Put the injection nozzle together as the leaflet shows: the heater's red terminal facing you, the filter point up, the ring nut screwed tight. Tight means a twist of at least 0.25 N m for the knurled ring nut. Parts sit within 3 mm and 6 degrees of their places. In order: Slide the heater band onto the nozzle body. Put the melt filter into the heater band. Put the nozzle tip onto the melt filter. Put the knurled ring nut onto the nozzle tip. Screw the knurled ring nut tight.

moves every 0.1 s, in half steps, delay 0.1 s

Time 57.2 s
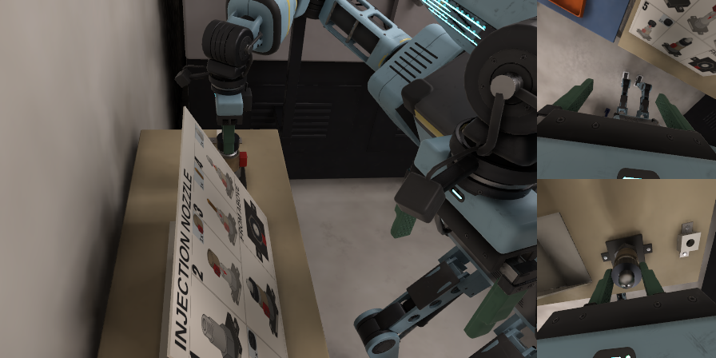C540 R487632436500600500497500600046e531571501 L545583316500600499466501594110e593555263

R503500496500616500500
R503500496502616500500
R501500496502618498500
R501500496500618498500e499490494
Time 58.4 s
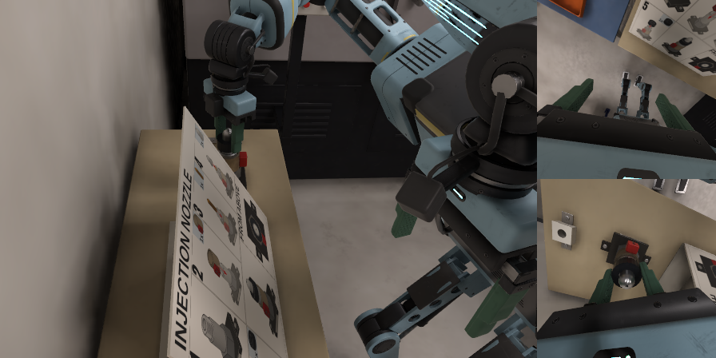C540 R487632437499600500563501422046e533562498 L545583317500600499466501594110e593555263

R499500496500618498500
R498500498500618498500
R498500498500618498500
R500500498500616498500e505476485
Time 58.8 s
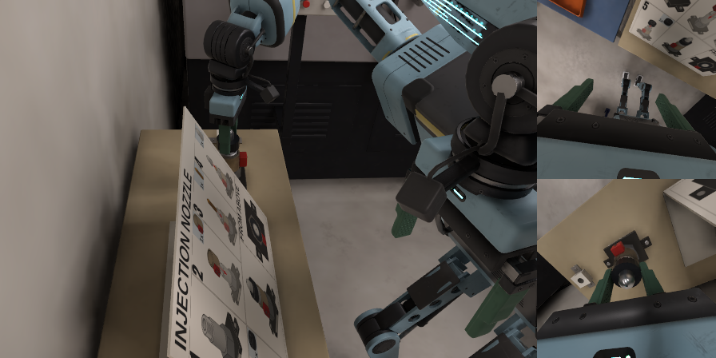C540 R487632436499600500471500404046e534557495 L545583317500600499466501594110e593555263

R500500498500618498500
R500500498500614498500
R500500498500598498500
R500498498502576498500
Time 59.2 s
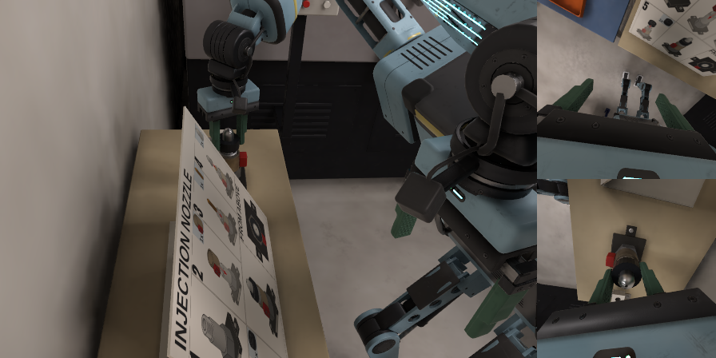C540 R487632436500600500409499459046e535551491 L545583316500600499466501594110e593555263

R500498498502544498500
hold
hold
R500498500500500498500
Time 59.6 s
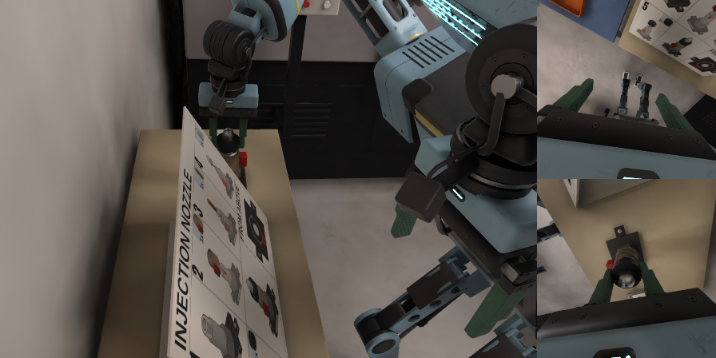C540 R487633436499600500400499494046e536547488 L545583317500600499466501594110e593555263

Re497506504
hold
hold
R500498498500500498514
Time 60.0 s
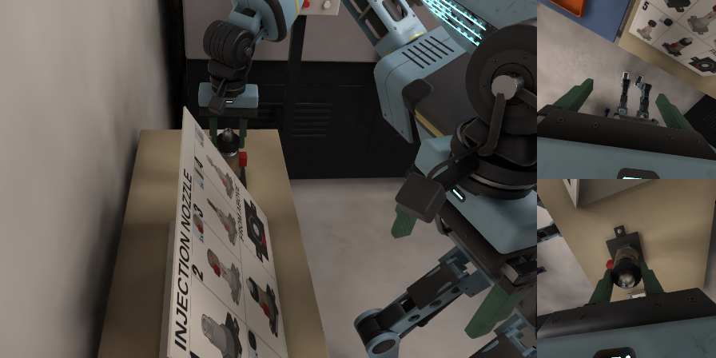C540 R487633436499600500400499495046e536548489 L545583316500600499466500594110e593555263

hold
hold
hold
R500502502500494500500
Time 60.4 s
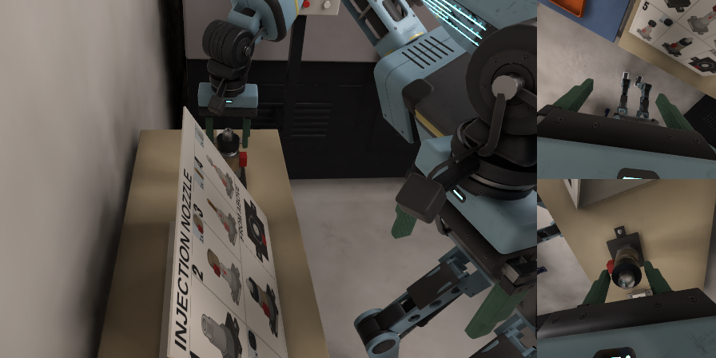C540 R487632436500600500400500495060e536548489 L545583316500600499466500594110e593555263

R500500500500470500500
R502500500500442500500
R500500500500418500500
R500502500500400500500
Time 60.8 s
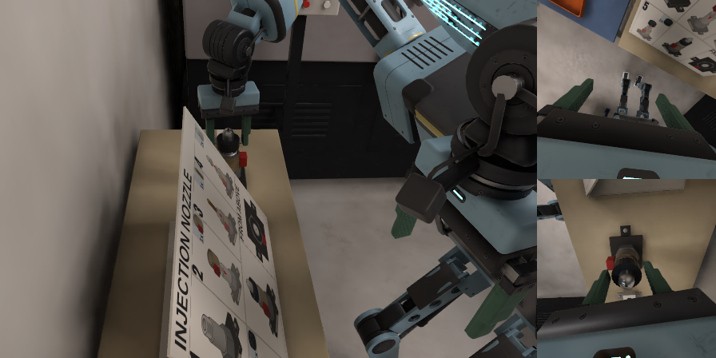C540 R487632436500600500406500465060e536550490 L545583316500600499466500594110e593555263

R500502500498390500500
R500500500498388500500e494534523
R500500500500390500500
R500500500500388502500
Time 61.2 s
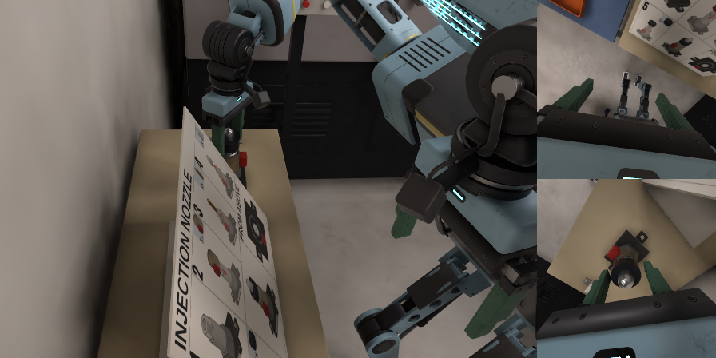C540 R487632436500600500462500408060e534556494 L545583316500600499466500594110e593555263

R500500500498390502500
R500500500498390500500
R500500500500390500500
R500500500500388500500e494522509
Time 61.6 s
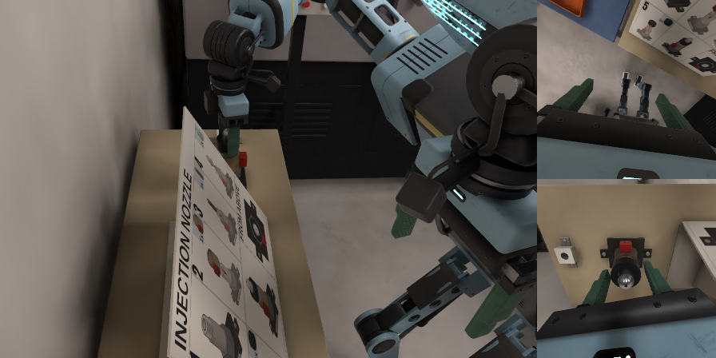C540 R487632436500600500533500406060e533561497 L545583316500600499466500594110e593555263

R500500500500388500500
R498500500498390500500
R500500500498390500500
R500500500500390500500
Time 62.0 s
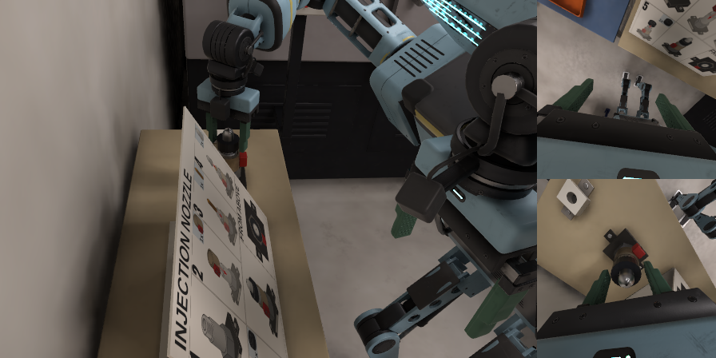C540 R487632436500600500596500471060e532565498 L545583316500600499466500594110e593555263

R500500500500388500500e495518505
R500500500500390500500
R500502500498390500500
R500500500498390500500
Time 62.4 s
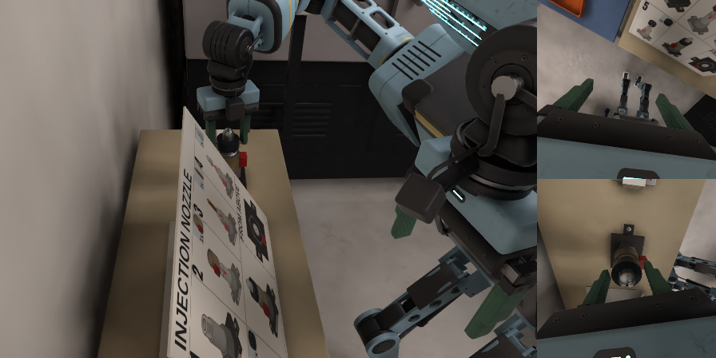C540 R487632436500600500585500552060e531568500 L545583316500600499466500594110e593555263

R500500500500390500500
R500500500500392500500
R500500500500406500500e495514503
R500500500500428500494
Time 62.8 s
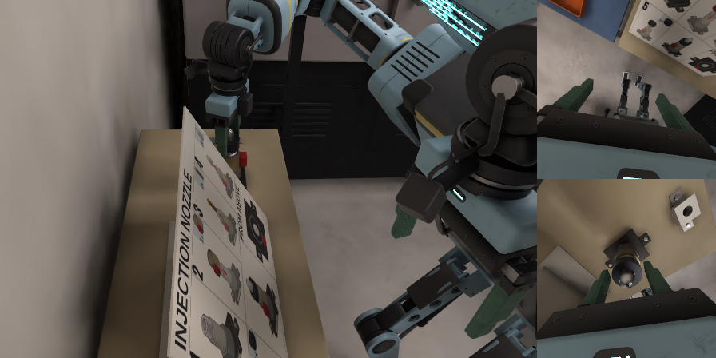C540 R487632436500600500521500598060e531570500 L545583316500600499466500594110e593555263

R500502500500460500500
R500500500500486500494
R500500500500498500494
R500500500500500500494
